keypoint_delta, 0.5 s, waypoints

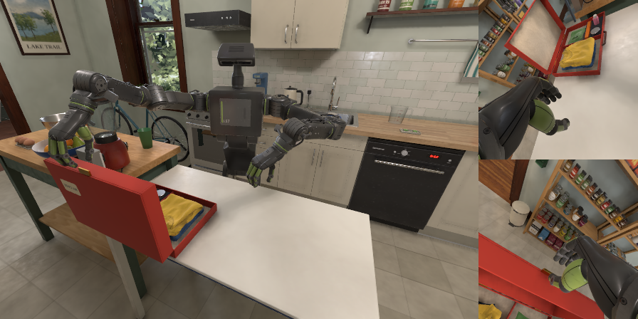R -454 281 547, 1 100 0, -42 1 -91, 28, tips 15 25 124, 21 68 125, 4 68 125, -12 69 121, -28 71 109. L 84 429 679, -1 100 0, 97 1 23, 46, tips 15 -16 125, 21 -77 125, 4 -78 125, -12 -78 122, -27 -79 110. Base. Camera 1469, 0 45 89, 100 -1 0

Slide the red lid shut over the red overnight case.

R502511502501500504497500496t500500500i500500500m500500500l500500500 L499500500505500502497500500t500500500i500500500m500499500r500500500l500500500 B500500500
